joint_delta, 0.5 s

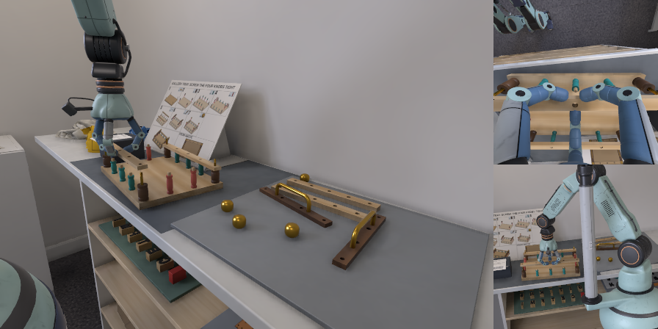R joints -48 26 110 -8 40 0, 293 344 90, -1 0 -100, 59 81 -1, 24, tips 0 -20 131, 15 6 131, -21 11 132. Torso joints 280. Base. Camera 33 -362 284, 69 66 -30, 70 -71 3

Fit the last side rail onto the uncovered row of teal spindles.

R508513499521488476486t500502499i494504498m511493494 B500500500
